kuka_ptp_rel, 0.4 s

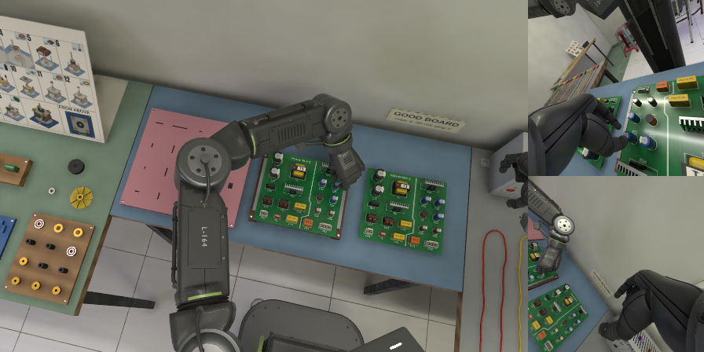R joints 153 59 -122 122 103 -69 44, 440 -201 356, 0 0 -100, 97 26 0, 29, tips 13 10 104, 12 68 105, 6 37 63, -8 34 56, -18 32 50. L joints 90 23 -104 75 132 -74 -93, 488 41 72, 0 -1 -100, 70 71 0, 6, tips 13 -26 104, 13 -52 105, 6 -38 52, -8 -36 47, -18 -35 43. Torso joints 670. Base. Camera 152 145 1009, 31 7 -95, 22 -98 0

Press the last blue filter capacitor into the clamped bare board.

R: PTP_REL {A1 0.07, A2 -0.09, A3 0.11, A4 -0.30, A5 0.26, A6 -0.15, A7 -0.22}
L: PTP_REL {A1 8.83, A2 10.80, A3 -1.97, A4 14.08, A5 3.15, A6 -1.28, A7 3.68}
L: GRIP(27.8)
L: SET_thumb({thumb_x 0.0, thumb_y 14.1, thumb_z 0.9})
L: SET_index({index_x 0.1, index_y -14.1, index_z -0.1})
L: SET_middle({middle_x -0.9, middle_y 1.6, middle_z 6.9})
L: SET_ring({ring_x 0.2, ring_y 2.1, ring_z 7.5})
L: SET_little({little_x -0.4, little_y 1.0, little_z 4.2})
SET_torso({t1 -1.9})
